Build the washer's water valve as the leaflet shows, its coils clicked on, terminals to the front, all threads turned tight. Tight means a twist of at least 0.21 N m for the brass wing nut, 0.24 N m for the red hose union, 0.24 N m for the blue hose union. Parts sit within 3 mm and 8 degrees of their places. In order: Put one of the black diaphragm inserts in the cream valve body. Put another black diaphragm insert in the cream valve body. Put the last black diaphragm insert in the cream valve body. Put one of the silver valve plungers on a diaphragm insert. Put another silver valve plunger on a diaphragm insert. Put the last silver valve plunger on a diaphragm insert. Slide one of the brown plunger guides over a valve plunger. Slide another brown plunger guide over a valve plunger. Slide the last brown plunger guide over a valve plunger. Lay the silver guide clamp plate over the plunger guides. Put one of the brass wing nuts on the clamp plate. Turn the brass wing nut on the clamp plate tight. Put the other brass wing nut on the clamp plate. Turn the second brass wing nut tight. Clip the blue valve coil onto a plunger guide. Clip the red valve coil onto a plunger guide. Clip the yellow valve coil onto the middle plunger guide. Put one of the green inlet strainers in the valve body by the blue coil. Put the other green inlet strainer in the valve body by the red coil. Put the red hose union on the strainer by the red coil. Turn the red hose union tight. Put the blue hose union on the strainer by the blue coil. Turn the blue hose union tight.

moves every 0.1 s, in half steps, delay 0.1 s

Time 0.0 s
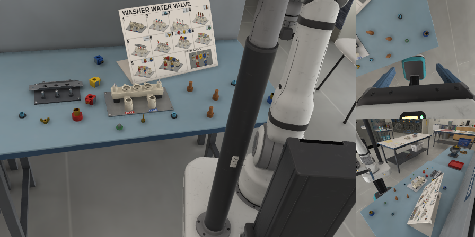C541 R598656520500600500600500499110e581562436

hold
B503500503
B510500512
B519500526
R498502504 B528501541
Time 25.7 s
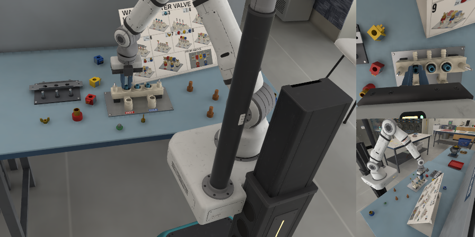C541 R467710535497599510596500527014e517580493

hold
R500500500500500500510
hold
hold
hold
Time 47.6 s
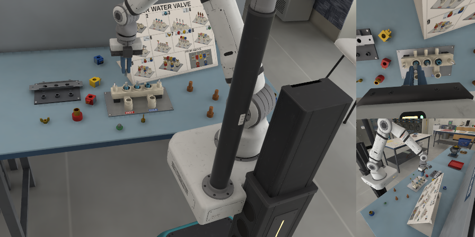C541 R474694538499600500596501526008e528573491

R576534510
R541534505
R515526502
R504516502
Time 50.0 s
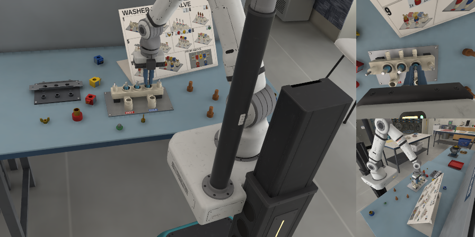C541 R488707540500600500596500526011e528575497

hold
hold
R500496500
R500492500
R500484500
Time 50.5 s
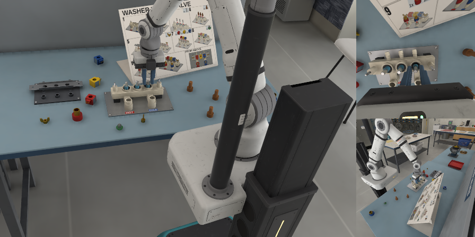C541 R488707540500600500596500526019e528575497

R500476500
R509470504
R524466509
R554470519500500500513
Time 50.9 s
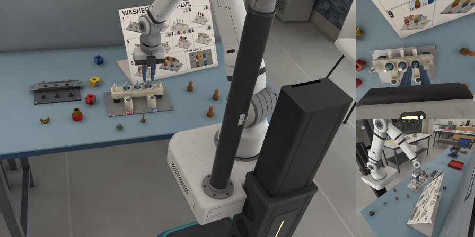C541 R489701541500600500596500526019e532573494

R588480533
R613494543
R625508548
R621522545
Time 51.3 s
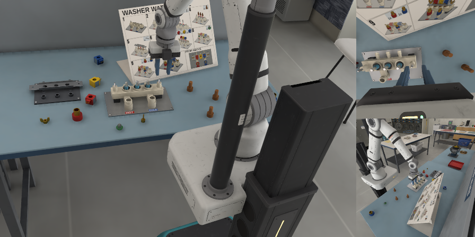C541 R505698546499600500596501526032e540570494

R612534542
R588538533501500497500
R557536521
R528528511
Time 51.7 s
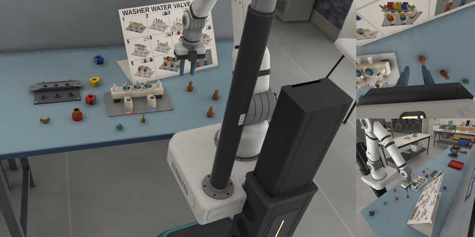C541 R527704555499600499597501526032e548571501

R511520503
R503510501
R500504500
hold
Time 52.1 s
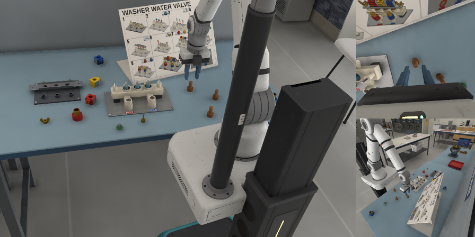C541 R531709556500600500596500526032e548573505

hold
R500500500
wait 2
R500510500
R502522499
R502532499
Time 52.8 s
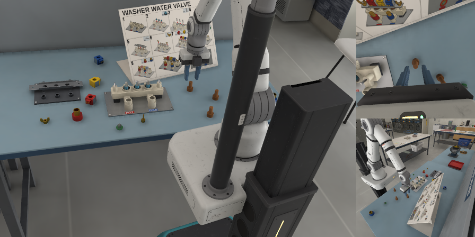C541 R531711556500600500596500526032e548574507

R500532500
R499524498
R500514500
R500506500
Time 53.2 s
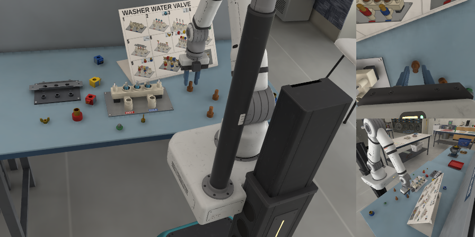C541 R531716556500600500596500526032e547577510

hold
hold
R500498500500500500468
hold
hold
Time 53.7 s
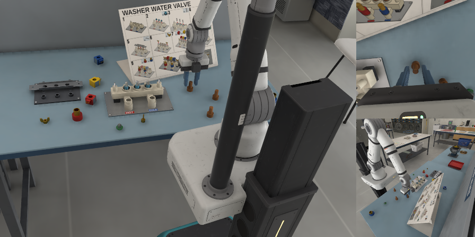C541 R531716556500600500596500526031e546577511

hold
hold
hold
hold
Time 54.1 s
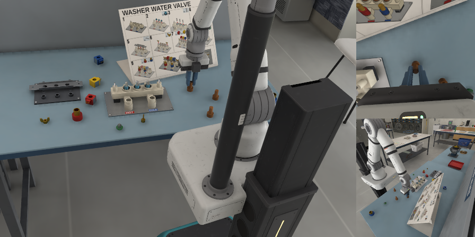C541 R531716556500600500596500526014e546577511

hold
R500494500
R499486498
R493468497
R481450493
R449430482
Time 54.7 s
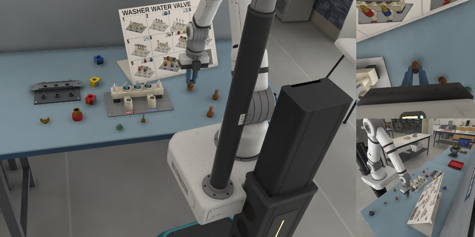C541 R530712556500600500596500526014e547574506

R417420468
R391422459
R379436455
R373456453
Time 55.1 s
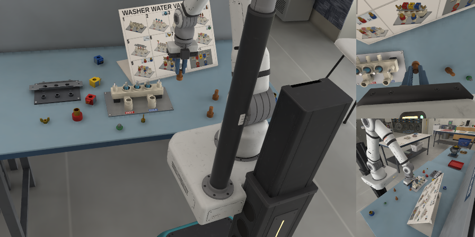C541 R516698550501600500596499526014e544569495

R379474455
R406494466
R440510478499500503500
R470518490
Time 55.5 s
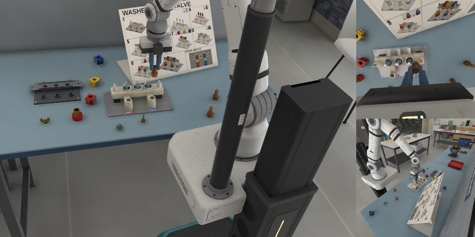C541 R492691541501600500596499526014e537569489

R488516496
hold
R500504500
hold
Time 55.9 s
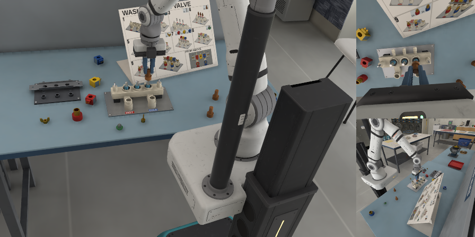C541 R488694540500600500596500526014e534571491

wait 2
R502502499
R503504501
R503510501
R500514500
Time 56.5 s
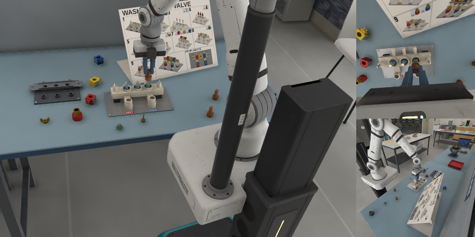C541 R488695540500600500596500526014e533571491

R500520500
R500526500
R500530500
R500530500
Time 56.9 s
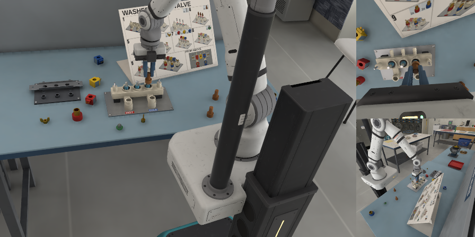C541 R488700540500600500596500526014e531573494

R500520500
R502510499
hold
hold
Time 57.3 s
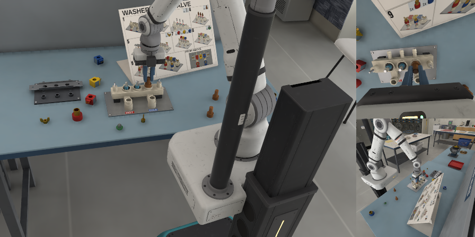C541 R488704540500600500596500526014e530574495

R500500500500500500510
hold
hold
hold
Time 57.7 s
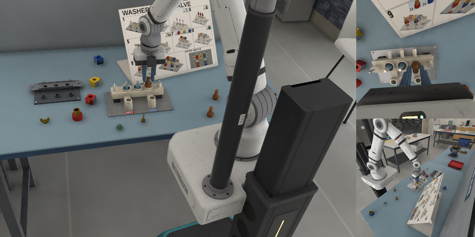C541 R488704540500600500596500526024e530574495

hold
R500494500
R500488500
R500478500
R502470499
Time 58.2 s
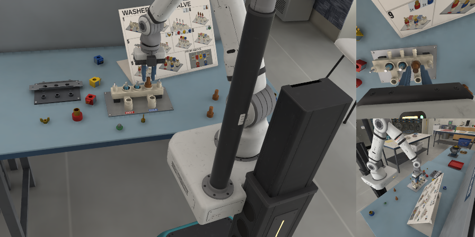C541 R488703540500600500596500526024e530574495

R514462501
R533462501500500500508
R568470503
R597482506
